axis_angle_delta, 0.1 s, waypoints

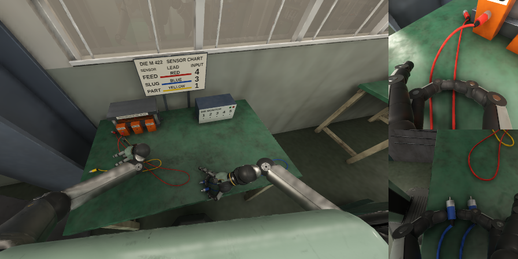R 309 -88 7, -1 73 -68, 98 15 14, 15, tips 0 -19 129, 23 103 129, 0 13 130, -23 100 131. L 574 363 6, 43 62 -65, 74 -66 -14, 0, tips 0 9 129, 23 -78 145, 0 -3 131, -23 -98 134. Base. Camera 127 -8 719, 63 -6 -77, -9 -100 0

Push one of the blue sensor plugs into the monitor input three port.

right position: -0.1 0.0 -0.6; rotation: -0.28 0.95 0.10 0.8; gripper: 0.8; thumb: 0.0 0.4 0.0; index: 0.0 0.1 0.0; middle: 0.0 -0.4 0.1; ring: 0.0 0.2 -0.2
left position: 0.1 0.0 -0.2; rotation: -0.47 -0.76 -0.45 1.4; thumb: 0.0 -1.9 -1.4; index: 0.0 0.0 0.0; middle: 0.0 2.9 -2.7; ring: 0.0 0.7 0.5
base: 0.1 0.0 0.0
